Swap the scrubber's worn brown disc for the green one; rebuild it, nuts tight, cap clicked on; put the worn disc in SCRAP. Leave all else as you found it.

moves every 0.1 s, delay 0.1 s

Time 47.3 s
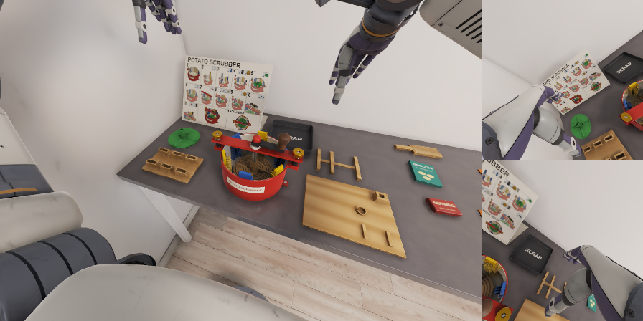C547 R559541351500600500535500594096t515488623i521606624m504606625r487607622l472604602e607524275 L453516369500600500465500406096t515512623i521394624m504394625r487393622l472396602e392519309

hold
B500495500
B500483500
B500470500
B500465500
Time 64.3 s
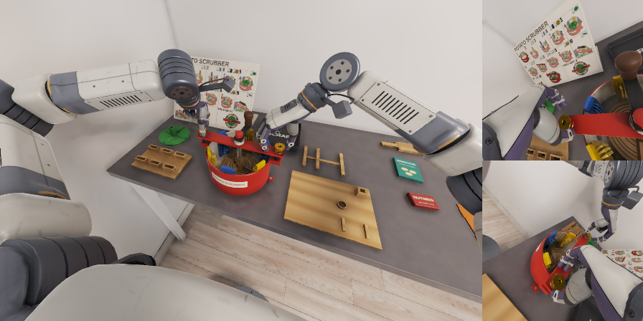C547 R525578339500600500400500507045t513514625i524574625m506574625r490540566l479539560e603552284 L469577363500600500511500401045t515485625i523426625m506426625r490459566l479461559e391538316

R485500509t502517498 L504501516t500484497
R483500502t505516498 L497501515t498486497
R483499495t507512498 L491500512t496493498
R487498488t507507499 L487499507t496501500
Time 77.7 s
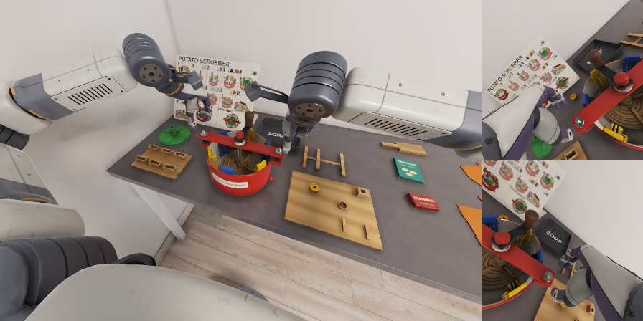C547 R531573336500600500533500595045t515517624i524577625m506577625r490540566l479539560e601535284 L467573362500600500458500409045t515483624i524423625m506423625r490460566l479461559e382541307

R498523502t501511499i499494499m500494499r500500498l500500498e498509503 L503525495t500500501i500501500m500501500
R499515501t500506500i500493500m500493500r500500501l500499500e502504500 L501517499t500491500i500510500m500510500
Rt500503500i500496500m500491500r500500501 Lt500493499i500503500m500504499
Rt499496501i500502501m500496501l500500501 Lt500499500i500501500m500501500
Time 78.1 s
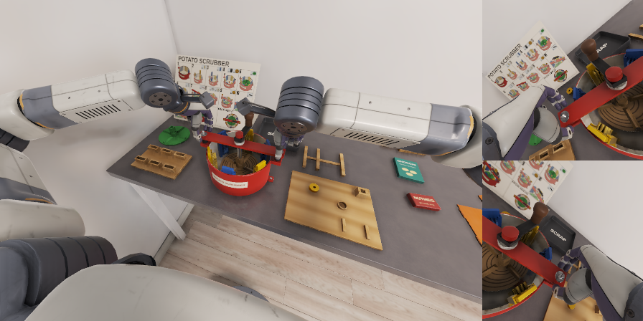C547 R528582337500600500534500594034t516523624i523572625m506573625r490540565l479539559e599538285 L468581359500600500467500406039t515480625i524426625m506426625r490460566l479461559e382542307

Rt500507499i499498500m500498499r500500499 Lt500496499i500502499m500502499
Rt501519495i499492498m500495497r500500497l500501498 Lt501485497i499509499m500509498r500500498l500500498
Rt502528491i499486496m500489495l501500497 Lt502474492i499514497m500514496r500500497
Rt502525492m500487495r500500497l501500497 L500500500t502472491i498514497m500514496l501500497
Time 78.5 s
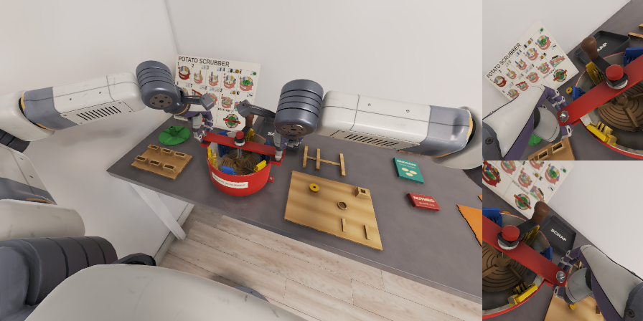C547 R529582337500600500533500594031t515525624i523571625m506571625r490540564l479539558e599538285 L468582359500600500466500406032t515476624i524429625m506429625r490460565l479461558e382542307

Rt502525492i499486496m499485495r500500497l501501497 Lr500500497
Rr500500497l501500498 Li498514496m499514495r500500497l501499498
Ri498486497r500500497l500500498 Lt503473491l500500498
Rt503526492i498487497m500487496r500500497l500500498 Lr500500497l500500498
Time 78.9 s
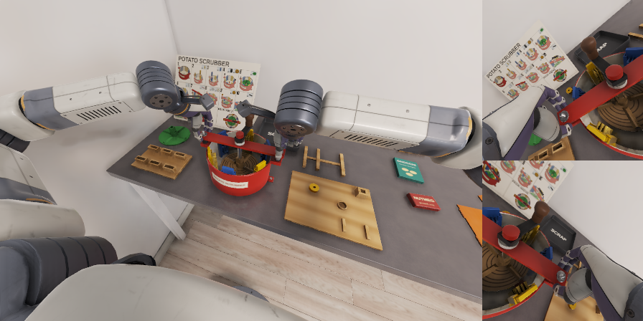C547 R529582337500600500534500594030t515525624i524570625m506570624r491540561l479540555e599538285 L468582359500600500466500406030t515475624i523430625m506430625r490460561l479460556e382542307

hold
Rr499501498l500501498 Lr500499497l500499498
hold
R500498500 L500498500
R500495500r500501499l500501499 L500495500r500499499l500499498
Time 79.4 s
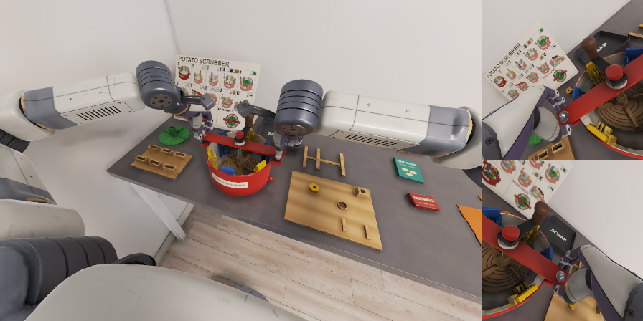C547 R529582337500600500533500594030t515525624i523570625m507570625r490540558l479541552e599538285 L468582359500600500466500406030t515475624i523430625m506430625r490459558l479459553e382542307

R500491500 L500491500
R500488499 L500488500
R500486499r500501499 L500486500r499499499
R500485499 L500486499
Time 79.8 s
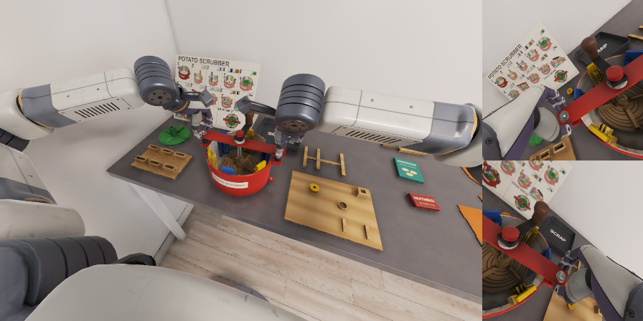C547 R529579337500600500534500594030t515525624i523570625m507570625r490541557l478541552e599537285 L468579359500600500466500406030t515475624i523430625m506430625r490458557l478459551e382542307

R500487500 L500488500
R500491500 L500491500
R500495500 L499494500
hold
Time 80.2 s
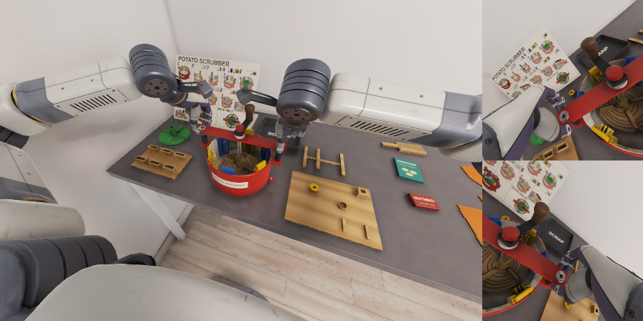C547 R529575337500600500533500594030t515525624i523570625m507570625r490542556l478542551e598534285 L468575359500600500466500406030t515475624i523430625m506430625r490458556l478458551e382540307

hold
hold
hold
hold
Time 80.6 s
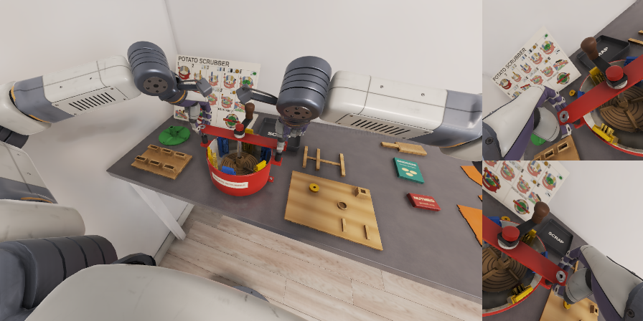C547 R528574337500600500533500594030t515525624i523570625m507570625r490542556l478542551e598534285 L468574359500600500466500406030t515475624i523430625m506430625r490458556l478458551e382540307

hold
hold
hold
hold
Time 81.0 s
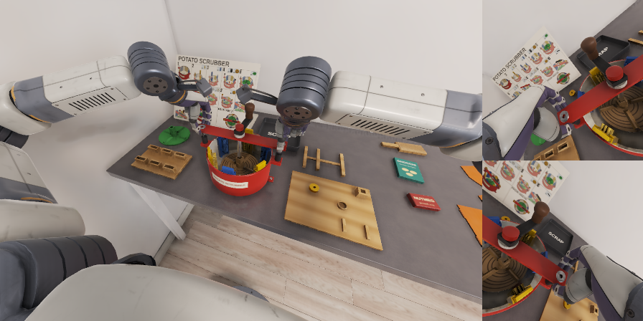C547 R528574337500600500533500594030t515525624i523570625m507570625r490542556l478542551e598534285 L468574359500600500466500406030t515475624i523430625m506430625r490458556l478458551e382540307

R500488499 L500488499
R501476499 L501477499
R506466499 L507467499
R514465498 L514465498
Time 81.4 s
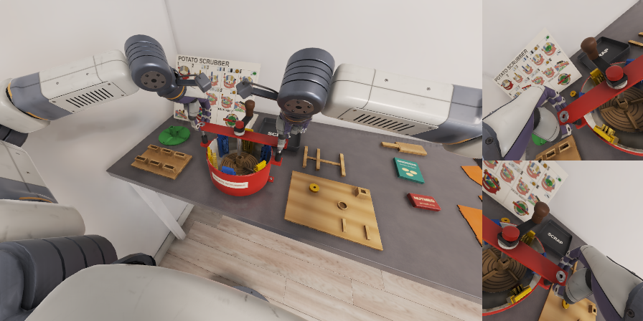C547 R529571337500600500534500594030t515525624i523570625m507570625r490542556l478542551e598532284 L468571359500600500466500406030t515475624i523430625m506430625r490458556l478458551e383539307

R527472497 L526471496
R538481495e527494478 L538480495e528477521
R548491494e535501472 L548490494e535477525
R554496493e538506468 L553496493e541478526
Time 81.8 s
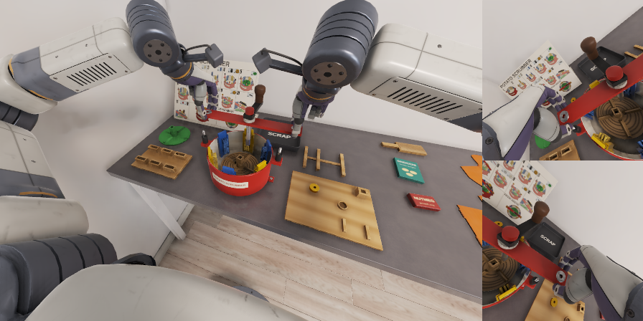C547 R538560336500600500534500594030t515525624i523570625m507570625r490542556l478542551e604529279 L477560358500600500466500406030t515475624i523430625m506430625r490458556l478458551e391532314

R556499492e538511465 L556499492e545481527
R556499493e536511464 L556500493e548482524
R556499493e532511462 L556500493e551483522
R555500493e529512462 L555500493e550485518
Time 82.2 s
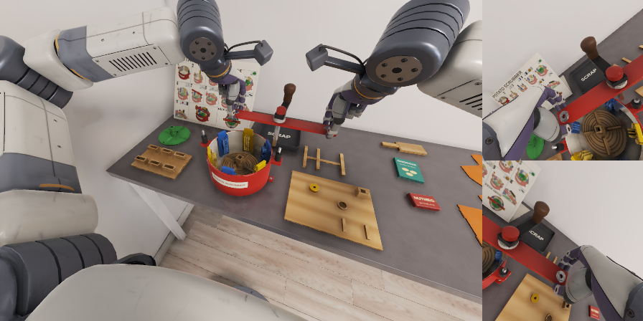C547 R558559333500600500533500594030t515525624i523570625m507570625r490542556l478542551e618532266 L498559355499600500466500406030t515475624i523430625m506430625r490458556l478458551e408524324

R552503492e525513464 L552503493e548489515
R547508493e521513466 L547507493e544493512
R536516495 L535517495e533501510
R524525497 L524525497t502473491i499513497e523508509
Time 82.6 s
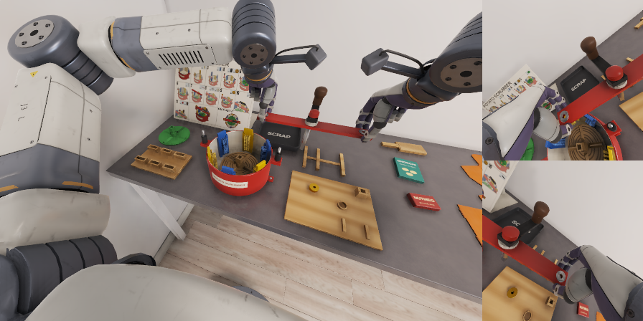C547 R579560331500600500533500594030t515525624i523570625m507570625r490542556l478542551e628536252 L518560352499600500466500406030t515475624i523430625m506430625r490458556l478458551e426520330

R512535499 L512535499e512513508
R505541499 L504540500e505516507
R501539499 L501539500e501516506
R500532499 L500532499e500515505
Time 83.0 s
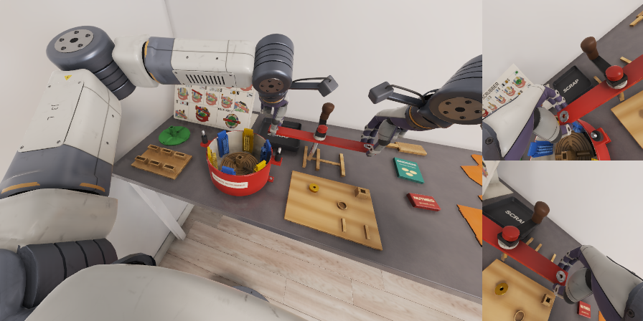C547 R586573330500600500533500594030t515525624i523570625m507570625r490542556l478542551e632543246 L526573351499600500466500406030t515475624i524430625m506430625r490458556l478458551e433524333

R500522500 L499523499e500511503
R499515500 L499515499e499507502
R499507500 L499507500
hold
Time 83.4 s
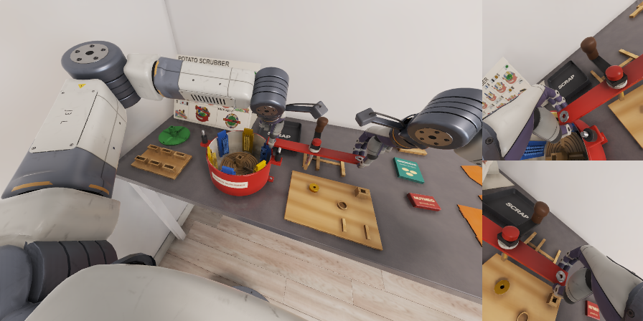C547 R586583330500600500533500594030t515525624i523570625m507570625r490542556l478542551e633547245 L525583351500600500466500406030t515475624i524430625m506430625r490458556l478458551e434529334

hold
hold
hold
hold
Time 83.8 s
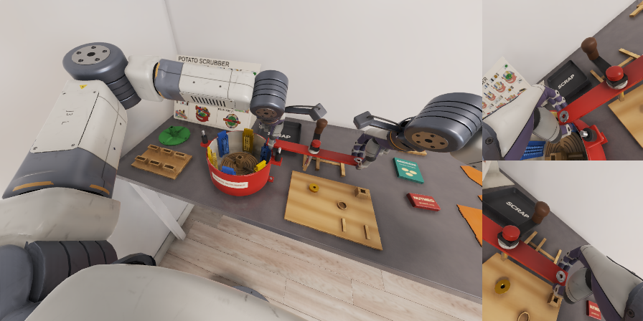C547 R586584330500600500533500594030t516525624i523570625m507570625r490542556l478542551e633548245 L526584351500600500466500406030t515475624i524430625m506430625r490458556l478458551e434529335

L500501500t501482495i499509498m500509497
Lt500496499i500502499m500502499
Lt500502500i500498500m500499500
Lt500503500i500496500m500496500
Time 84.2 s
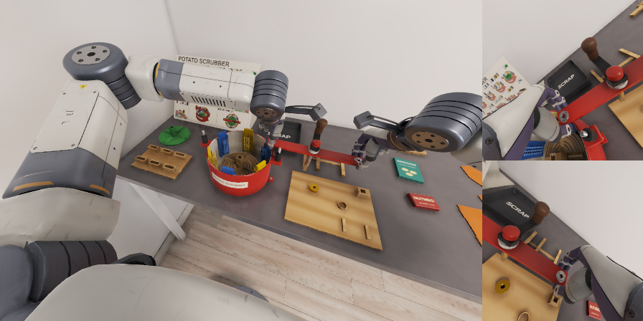C547 R586584330500600500533500594030t515525624i523570625m507570625r490542556l478542551e633548245 L526584351500600500466500406031t515476624i524430625m506430625r490458556l478458551e434529335

Lt500504500i500495500m500495500
hold
Lt500503500i500499500m500499500r500501502l500501501
L500500499r501503503l501503503
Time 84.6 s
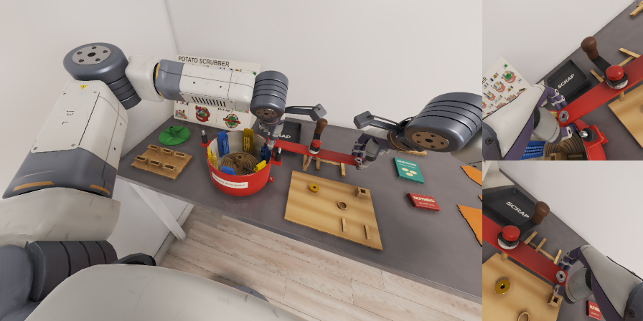C547 R586584330500600500533500594030t515525624i523570625m507570625r490542556l478542551e633548245 L526584351500600500466500406040t515480624i524425625m506425625r490458556l478458551e434529335

L500496499t500503500i500498500m500498500r500502506l501502505
L499483500r500501504
L496471500500501500500t500498500i500501500m500501500r500500507l500500506
L485469498500504500500t501492500i500504500m500504500r500500504l500500503
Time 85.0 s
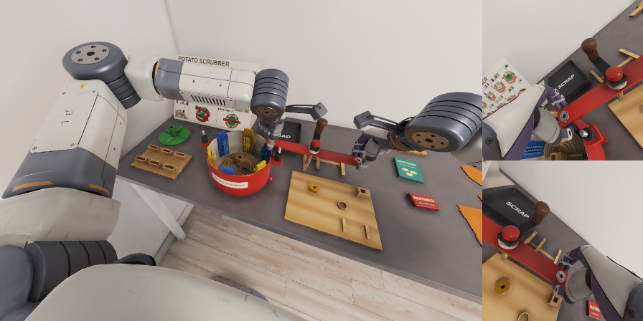C547 R586584330500600500533500594030t515525624i523570625m507570625r490542556l478542551e633548244 L526582351500600500466500406045t515483624i524423625m506423625r490460561l479461555e434528334

L472476496500508500500t500499500i500500501m500500501r500500503l500500503
L455489495499512500500t500501500i500501500m500501500e446503484
L447501494499514500500t500501500
L449513494500514500500t500494499i500504499m500504499l501500500
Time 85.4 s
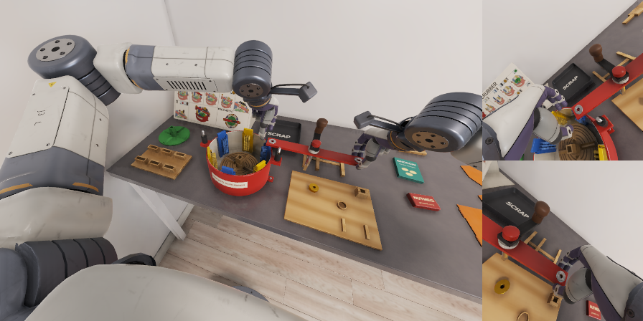C547 R586584330500600500533500594030t515525624i523570625m507570625r490542556l478542551e633548245 L516573350500600500458500409040t515480624i524425626m506425626r490460566l478461559e421526331

L461522495500512500500t500499500i500501500m500501500
L475534497500507500500t500495500i500503500m500503500
R501500500 L487542499t500501500i500499500m500499500
L495547499t500495500i500502500m500503500r500500499e494519500
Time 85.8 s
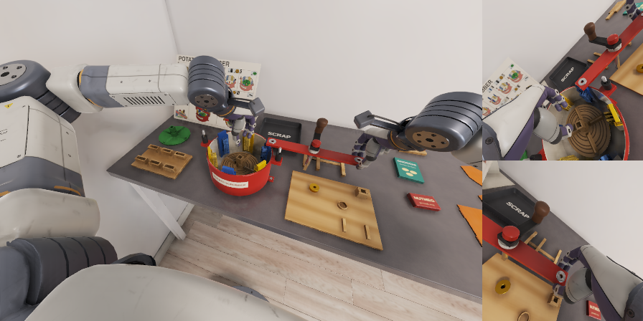C547 R586584330500600500533500594030t515525624i523570625m507570625r490542556l478542551e633548245 L500580348500600500444500417035t515477624i524427625m506427625r490460566l479461559e402535324

L499546499t500502500i500501500m500501500r500500501e500516503
L500536500t500497500i500502500m500502500r500499500
L500524500t500501500m500499500r500500501
L500511500t500495500i500502500m500502500r500500499
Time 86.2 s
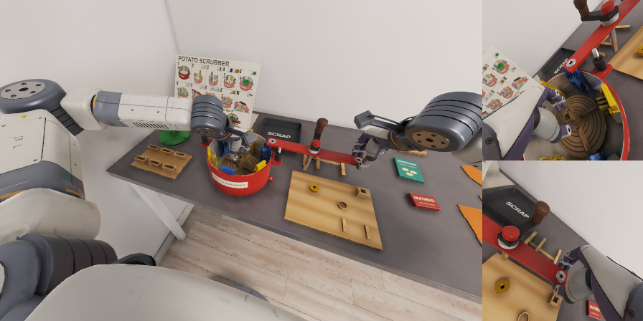C547 R586584330500600500533500594030t515525624i523570625m507570625r490542556l478542551e633548244 L498597348500600500444500417032t515476624i524429625m506429625r490460566l479461559e401541324

L500504500t500501500i500499500m501500500r500500501
Lt500495499i500502499m500503499r500500499
Lt500495500i500506500m500506500r500500501
Lt500491501i500510501m500511501
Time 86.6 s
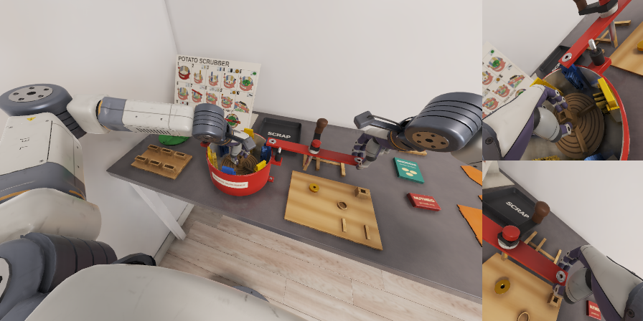C547 R586584330500600500533500594030t515525624i523570625m507570625r490542556l478542551e633548245 L498600348500600500444500417028t515473624i524430625m507430625r490460566l479461559e401543325

Lt500496501i500510501
Lt500503500i500505500m500505500
Lt500496498i499502499m500502498r500500499
Lt501488496i499502498m499503497r500500498l500500498
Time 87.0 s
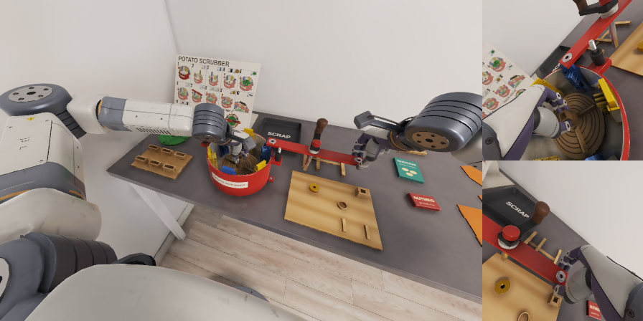C547 R586584330500600500533500594030t515525624i523570625m507570625r490542556l478542551e633548245 L498600348500600500444500417017t515471625i524439626m507438626r490460566l479461559e401543325

Lt502482495i499504498m499505497r500500497
Li499506498r500500497l501500497
Lt501486496i499507498m500507498r500500497
Lr500500497l501499497
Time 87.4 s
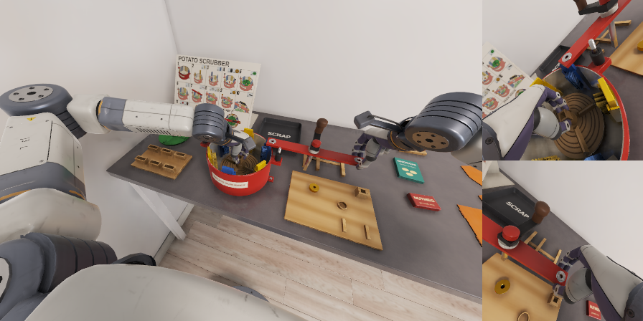C547 R586584330500600500533500594030t515525624i523570625m507570625r490542556l478542551e633548245 L498600348500600500444500417015t515468624i524437625m506438625r490460563l479461557e401543325

Lm500507497r500500497
Lr500500497l500500498
Lr500500497l500500498
hold
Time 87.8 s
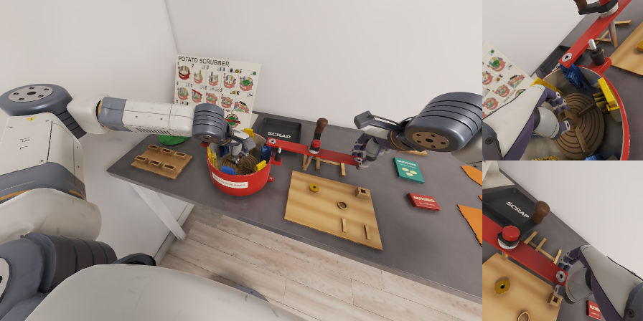C547 R586584330500600500533500594030t515525624i523570625m507570625r490542556l478542551e633548244 L498600348500600500444500417015t515468624i524437625m506438625r491460560l479460554e401543325

hold
L500485500r499499498l500499499
L500469500
L500451500
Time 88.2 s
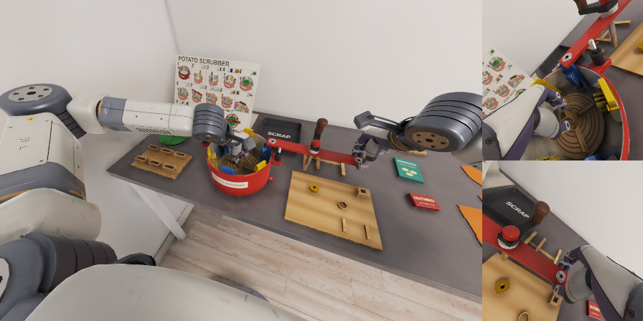C547 R586584330500600500533500594030t515525624i523570625m507570625r490542556l478542551e633548244 L498597348500600500444500417015t515468624i524437625m506438625r490460558l479460552e401541324

L500441499r500498499l500499499e499475495
L498437500e500474494
L495440500500499500500e499476493
L483453502500491500500e493483490
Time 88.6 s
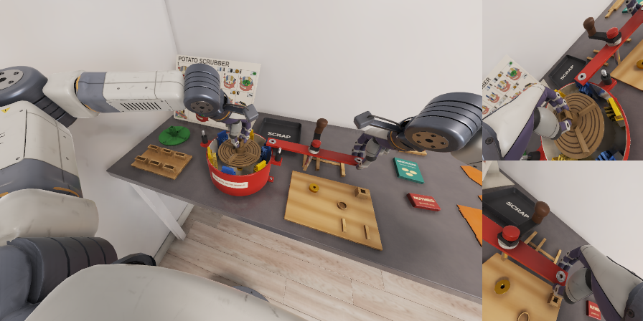C547 R586584330500600500533500594030t515525624i523570625m507570625r490542556l478542551e633548244 L498578348500600500444500417015t515468624i524437625m506438625r490458556l478458551e401534323

L468466505500481500500e487488486
L449483508499470500500e478497481
L437493510499463500500e473503478
L431499511500460500500
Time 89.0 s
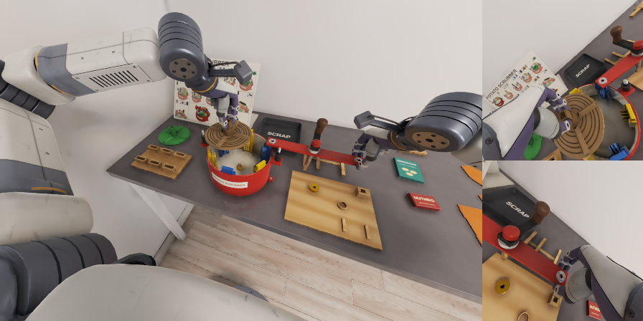C547 R586584330500600500533500594030t515525624i523570625m507570625r490542556l478542551e633548244 L487564350500600500464500407015t515468624i524437625m506438625r490458556l478458551e395529317

L430500511500459501500
L429500511500459501500
L429500511500458501500
L428501512500458501500
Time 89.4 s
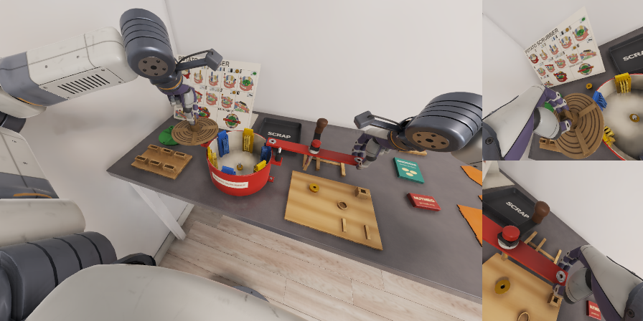C547 R586584330500600500533500594030t515525624i523570625m507570625r490542556l478542551e633548244 L460563354501600500517499401015t515468624i524437625m506438625r490458556l478458551e385534309

L430503511500458501500e486509484
L439510510500461501500
L451518508500466501500
L466530506500478501500e492510491
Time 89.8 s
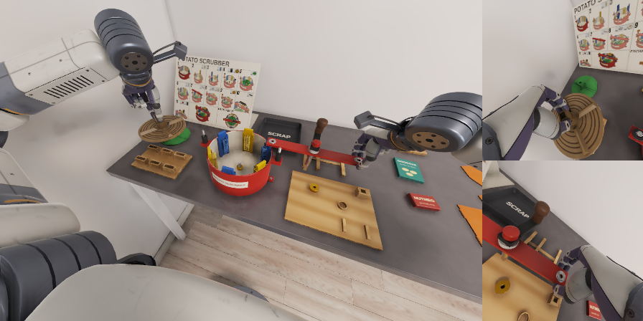C547 R586584330500600500533500594030t515525624i523570625m507570625r490542556l478542551e633548244 L434565359501600500566499425015t515468624i524437625m506438625r490458556l478458551e379538302

L478541504e491512489
L489549501t500486496r500499499e492514490
L496554500e495514494
L499551500e498509497
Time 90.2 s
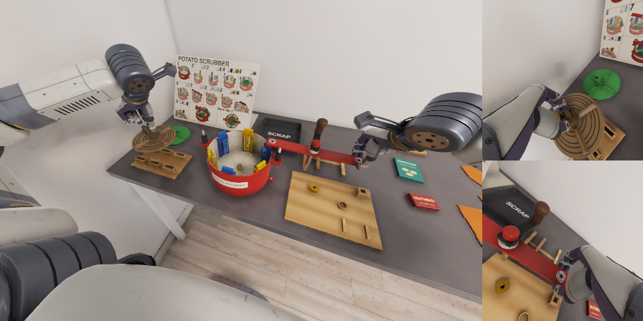C547 R586584330500600500533500594030t515525624i523570625m507570625r490542556l478542551e633548244 L424582361500600500579500439015t515468624i524438625m506438625r490457556l478458551e375544298

L501544500e499506499
L500531500e500505500
L500520499
L500509499
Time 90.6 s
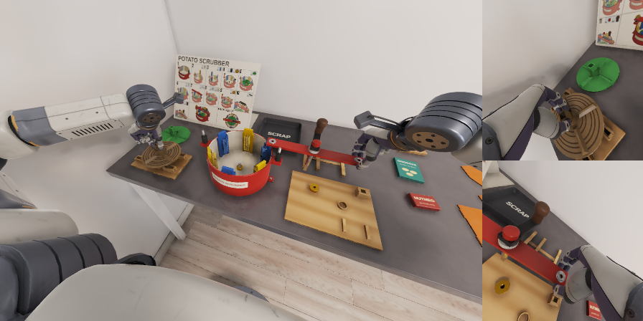C547 R586584330500600500533500594030t515525624i523570625m507570625r490542556l478542551e633548244 L424598361500600500579500439015t515468624i524438625m506438625r490457556l478458551e375546298

hold
hold
hold
hold
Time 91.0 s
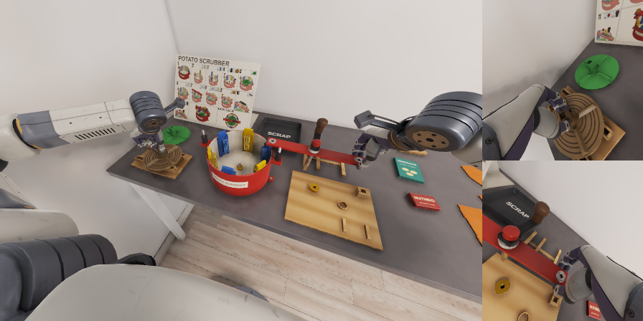C547 R586584330500600500533500594030t515525624i523570625m507570625r490542556l478542551e633548244 L424599360500600500579500439015t515468624i524438625m506438625r490457556l478458551e375546298

L500500500t500493498i500503499m500503499
Rt501526491i500487497m498487496r500501499l500500499 Lt500501500i500501500m500501500
Lt500502500i500498500m500498500
Lt500504500i500496500m500496500
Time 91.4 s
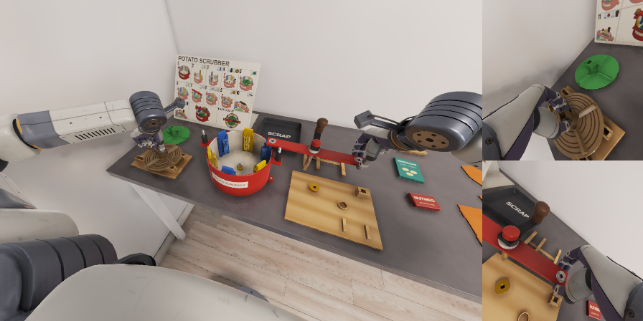C547 R586584330500600500533500594030t515525624i524570625m506570625r490542556l478542551e633548244 L424599361500600500579500439018t515470624i524437625m507437626r490457556l478458551e375546298

Lt500507500i500491500m500492500r500501502l500501501
Lt500507500i500493500m500493500r500503503l501503503
Li500496500m500496500r500502506l500502505
Lt500502500r500501504
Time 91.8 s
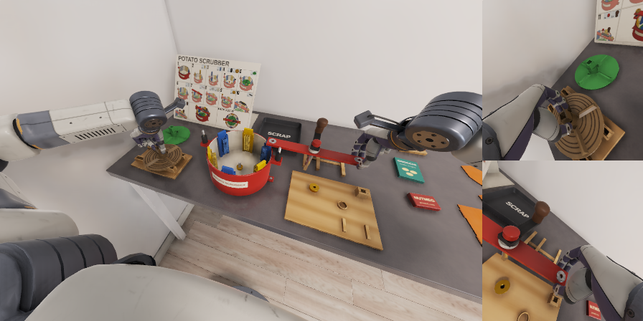C547 R586584330500600500534500594030t515525624i525570625m505570625r490543555l478542551e633548245 L424599360500600500579500439031t515475624i524430625m507430625r490459557l478460552e375546298

L500493500t500507500i500494500m500494500r500500503l500500502
L499482501r500500502l501500502
L499475507500505500500r500500502
L498475516500514500500m500498500r500500502
